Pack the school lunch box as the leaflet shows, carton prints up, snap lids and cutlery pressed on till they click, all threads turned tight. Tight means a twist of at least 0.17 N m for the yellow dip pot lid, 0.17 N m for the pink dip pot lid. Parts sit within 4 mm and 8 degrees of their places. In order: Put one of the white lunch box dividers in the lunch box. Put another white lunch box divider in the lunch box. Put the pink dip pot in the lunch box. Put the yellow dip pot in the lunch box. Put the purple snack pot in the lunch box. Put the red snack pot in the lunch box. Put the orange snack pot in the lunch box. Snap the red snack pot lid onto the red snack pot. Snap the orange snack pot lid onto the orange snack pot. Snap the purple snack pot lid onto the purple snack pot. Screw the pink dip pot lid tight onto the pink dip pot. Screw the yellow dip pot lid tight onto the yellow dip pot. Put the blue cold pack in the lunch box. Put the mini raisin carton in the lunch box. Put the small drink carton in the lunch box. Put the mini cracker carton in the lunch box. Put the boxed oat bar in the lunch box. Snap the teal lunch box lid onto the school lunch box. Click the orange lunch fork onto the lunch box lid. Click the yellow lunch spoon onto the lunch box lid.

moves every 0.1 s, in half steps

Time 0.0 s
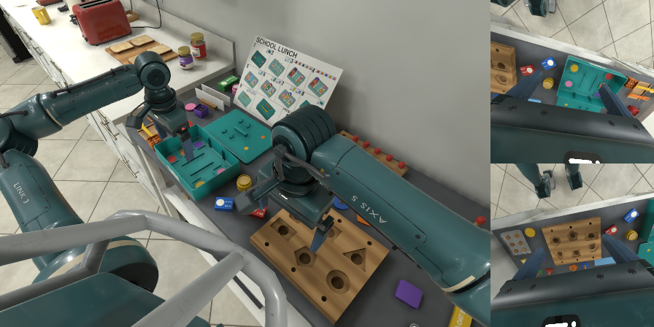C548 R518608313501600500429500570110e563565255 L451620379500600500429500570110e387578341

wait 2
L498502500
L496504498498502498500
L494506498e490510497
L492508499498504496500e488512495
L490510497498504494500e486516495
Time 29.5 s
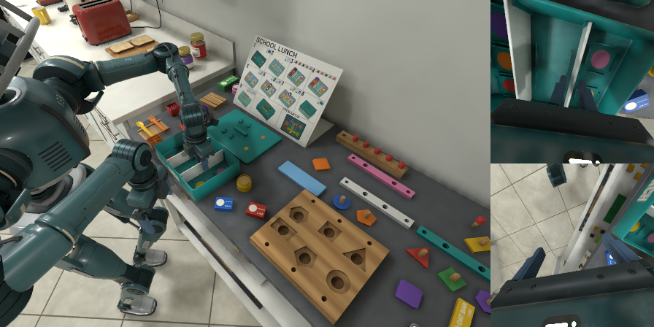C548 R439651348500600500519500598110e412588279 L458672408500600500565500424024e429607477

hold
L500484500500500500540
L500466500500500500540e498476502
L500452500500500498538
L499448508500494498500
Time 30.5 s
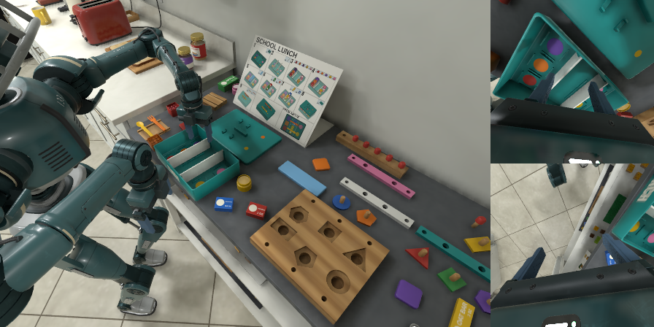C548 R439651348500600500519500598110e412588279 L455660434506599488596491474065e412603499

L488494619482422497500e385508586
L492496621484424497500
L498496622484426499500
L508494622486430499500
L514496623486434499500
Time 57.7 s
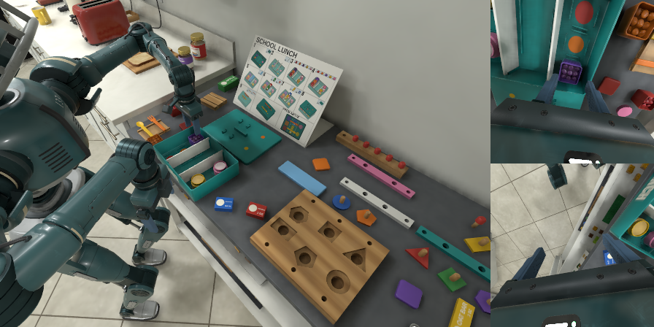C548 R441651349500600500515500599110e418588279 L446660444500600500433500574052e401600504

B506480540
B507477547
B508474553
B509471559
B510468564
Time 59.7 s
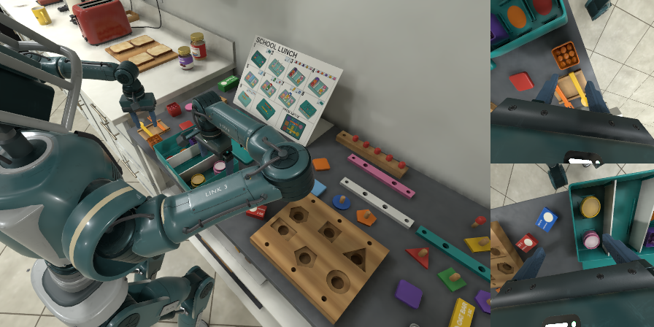C548 R474651390500600500429500571110e518588331 L401660451500600500400500491052e326600449

B504485530
B503489522
B502493513
B501497505
hold
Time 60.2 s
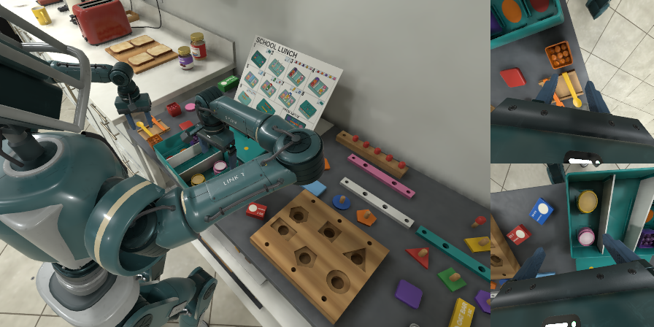C548 R476651395500600500424500564110e523588338 L397660449500600500402500482052e323600442

hold
L510504527500490500511
L524506559500480500500
L534510586500472500500
L541512604500468500500
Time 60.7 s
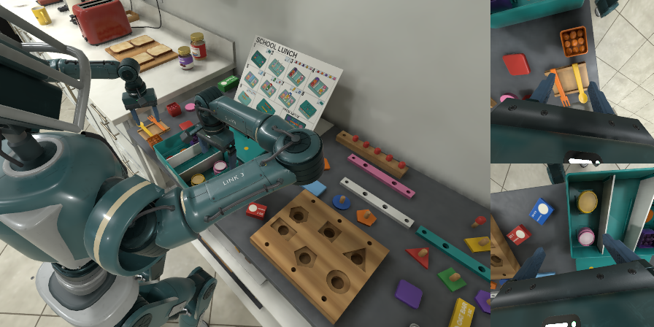C548 R476651395500600500424500565110e523588338 L401661460500600500405500470063e329600445

L544512613502464500500e569502519
L544514613502464500500e577502517
L543512609502464500500
L539512600502468500500
L529508576502476500500
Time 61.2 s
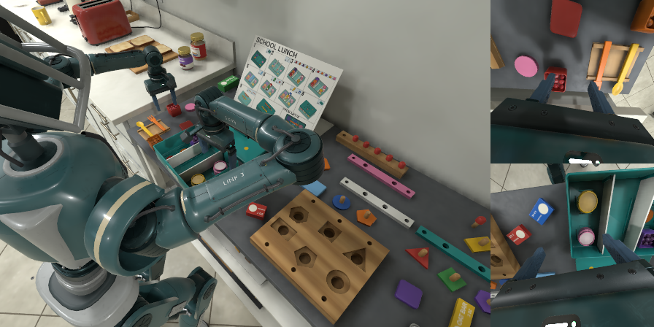C548 R476651395500600500424500565110e523588338 L412664489499600499419499441063e350603449

L521506551502484498500
L512502527502492498500
hold
hold
hold
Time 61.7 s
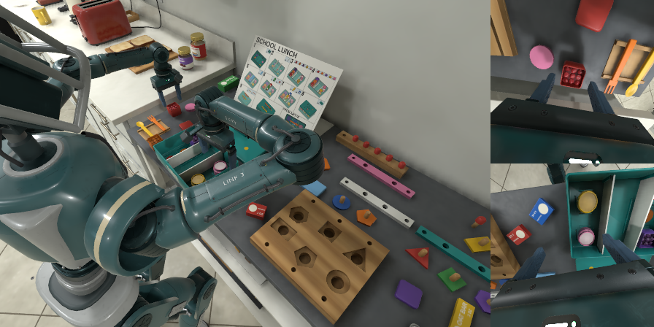C548 R476651395500600500424500565110e523588338 L415665496500600499424500435063e357604449

hold
L498524502500498500500
L498546502
L498550500
L500534500
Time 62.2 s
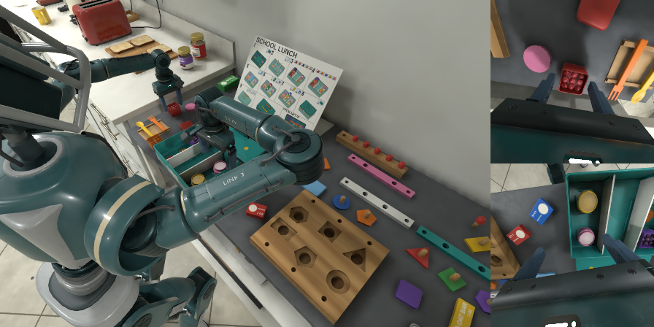C548 R476651395500600500424500565110e523588338 L415673497500600499425500434063e358608449

L500518500
hold
hold
hold
L500500500500500500479
hold
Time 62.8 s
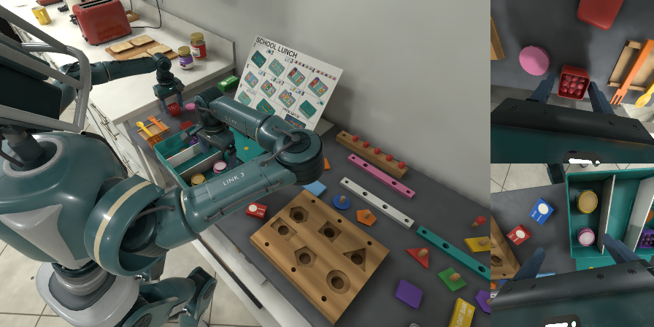C548 R476651395500600500424500565110e523588338 L415675496500600499425500434063e358609449

hold
hold
hold
hold
L500500500500500500495
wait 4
Re500500500 L500478500e498482500
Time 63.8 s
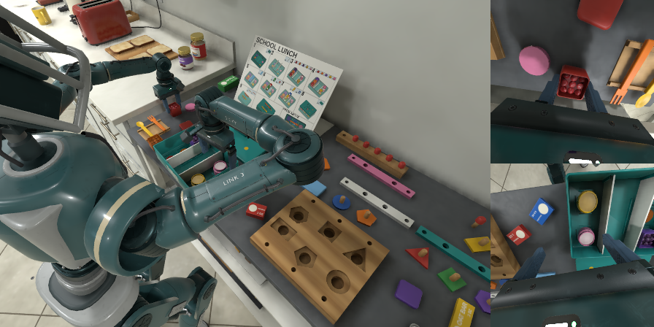C548 R476651395500600500424500565110e523588338 L415675496500600499425500434046e358609449

L500458500
L500440500
L500434496
L502430476
L507436451500504500500
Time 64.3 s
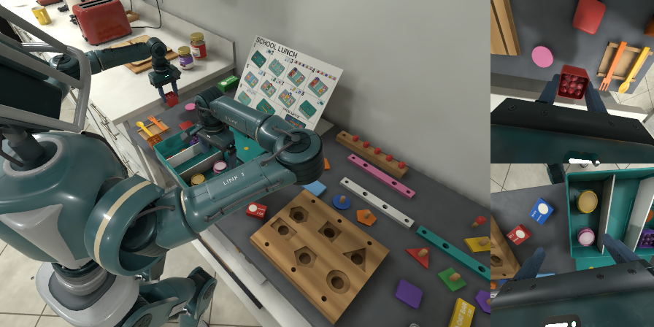C548 R476651395500600500424500565110e523588338 L415658493500600500424500435046e356602449

L509456429500532500500e466470496
L510482415500560500500e464482496
L512498407498568500500e472492498
L512502403498568500500
L513504401498568500500
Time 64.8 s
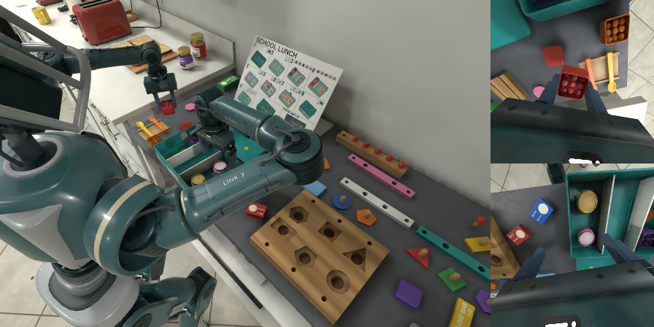C548 R476651395500600500424500565110e523588338 L418654469500600500402501483046e347597448

L513506399498568500500
L513506399498566500500
L513506401498566500500e506494500
L513504401498566500500
L513504401498566500500
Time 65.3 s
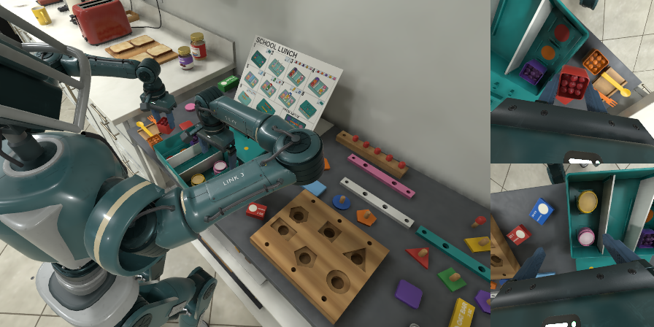C548 R476651395500600500424500565110e523588338 L422656443500600500410500543046e347597448

L512504405500564500500
L510504413500558500500
L509502431498544500500
L507502453498530500500
L503502478498516500500
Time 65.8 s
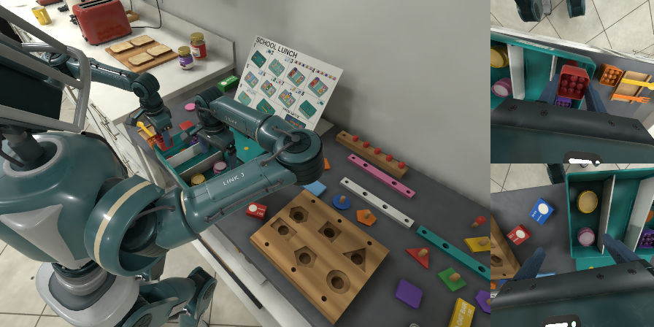C548 R476651395500600500424500565110e523588338 L425657424500600500436500576046e353597448

hold
L500500500
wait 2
L502504500
L502512502
L500526502
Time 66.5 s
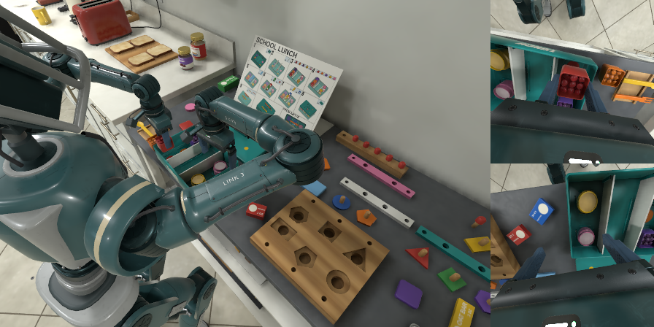C548 R476651395500600500424500565110e523588338 L425657424500600499436501577046e354598448

L500540500
L500548500e504516502
L500548500
L500542500
L500536500
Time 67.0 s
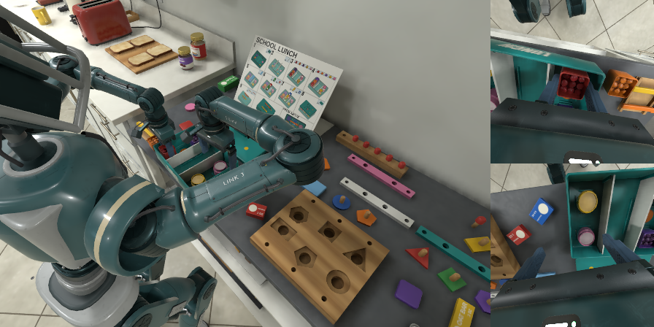C548 R476651395500600500424500565110e523588338 L425670424500600499436500577046e355603449

L500528500
L500520500
L500512500
hold
hold
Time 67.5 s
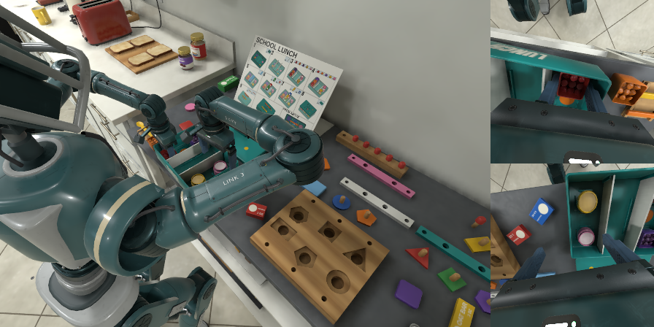C548 R476651395500600500424500565110e523588338 L425674425500600500436500577046e355605449

L500502498500502500510
L500502498500502500506
L500500500500500500500
hold
hold
hold
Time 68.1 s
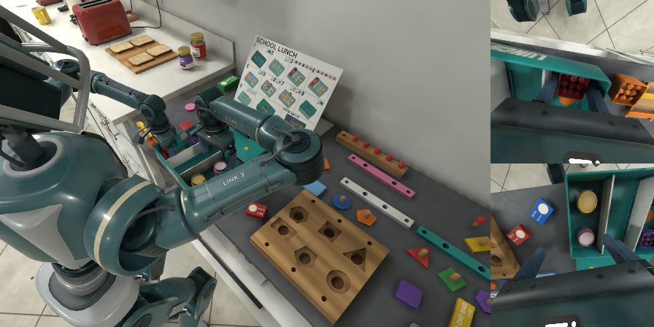C548 R476651395500600500424500565110e523588338 L425674424500600500436500577052e356606449

L500496500
L500480500
L500460500
L500444500
L494440506
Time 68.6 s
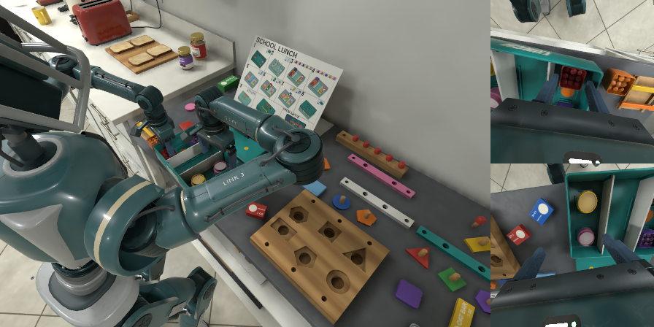C548 R476651395500600500424500565110e523588338 L425667424500600500436500577052e355602449

L472458532
L446484560e427490495
L433498573500498500500
L437498570500498500500
L451498553
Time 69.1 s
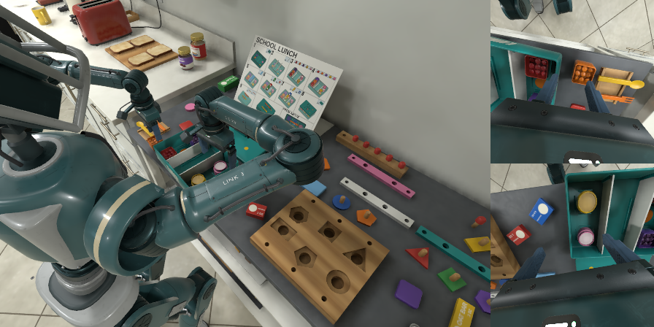C548 R475651395500600500424500565110e523588338 L412661439501600500436500576052e337600447

L466500536
L481500519
hold
hold
L502500500
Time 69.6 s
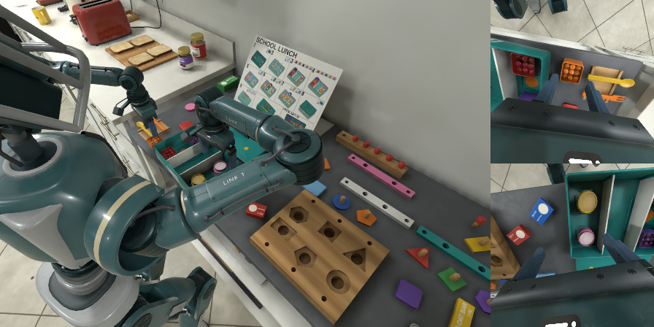C548 R476651395500600500424500565110e523588338 L407661444500600500436500576052e332601446

hold
hold
hold
L502522498500500500507
L502546498
L500554498
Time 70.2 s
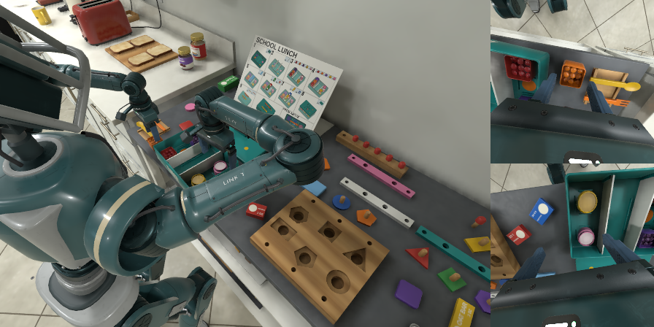C548 R476651395500600500424500565110e523588338 L407666443500600500436500576059e333603446

L500550500
L500542500e506510502
L500530500
L500514500
hold
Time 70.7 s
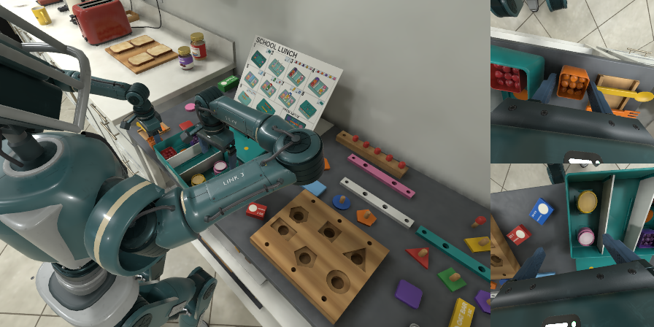C548 R476651395500600500424500565110e523588338 L407675443500600500436500576059e334606446

L500500500
hold
L500500500500500500483
hold
hold
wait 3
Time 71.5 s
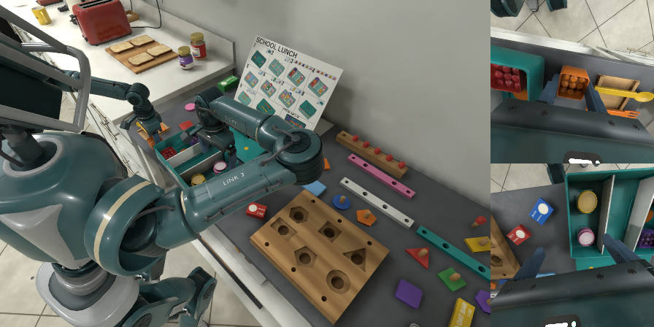C548 R476651395500600500424500565110e523588338 L407675443500600500436500576046e334606446

L500470500500500500495
L500438500
L500416500
L506414500
L533444490
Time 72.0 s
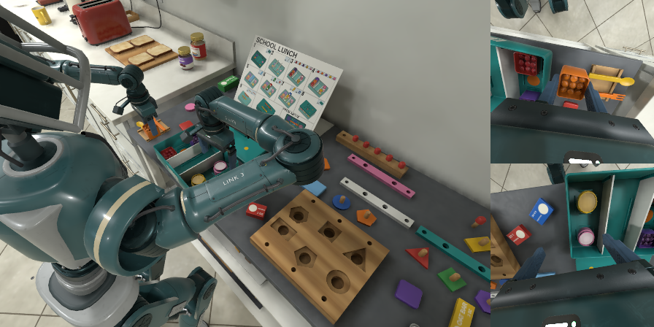C548 R475651395500600500424500565110e523588338 L408658443501600500435500576046e333600446

L565482480e569484513
L580500475e585486512
L582500474
L578500473
L573500475
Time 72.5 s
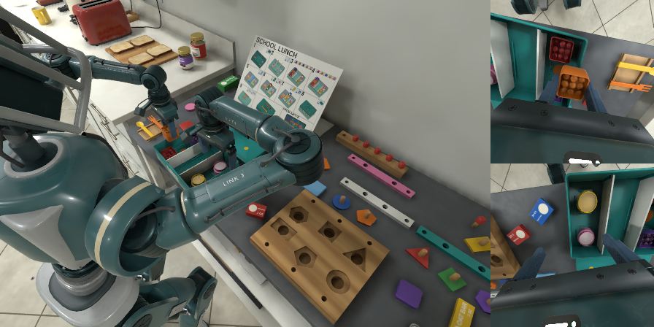C548 R476651395500600500424500565110e523589338 L429657436500600500436500576046e354597448

L559500482
L539500487
L520500493
hold
hold
hold
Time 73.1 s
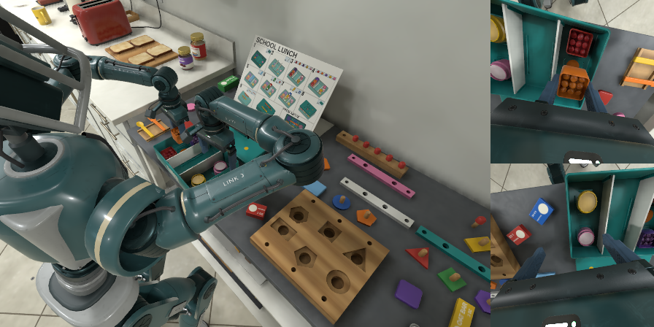C548 R476651395500600500424500565110e523589338 L437657434500600500436500576046e363598448

hold
L500506500
L498514498
L498534498
L500552500
L500560500e508524501
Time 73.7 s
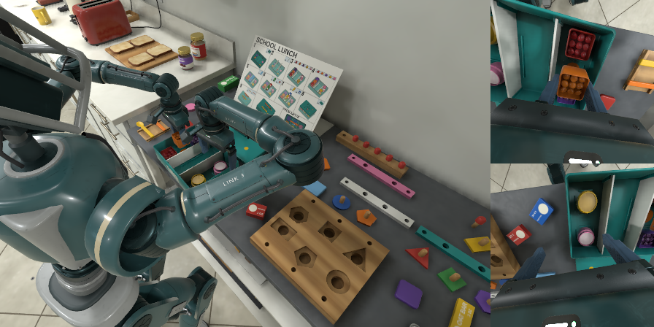C548 R476651395500600500424500565110e523589338 L436664434500600500436500576046e363601448

L500558500e504522502
L500546498e506520500
Re500502500 L500532498
L500514500
hold
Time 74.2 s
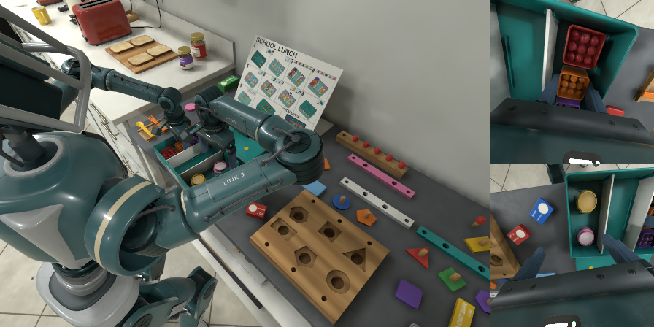C548 R476651395500600500424500565110e523588338 L436674434500600500436500576046e364604448

hold
hold
L500500500500502500510
L500500500500502500506
L500498500500500500500
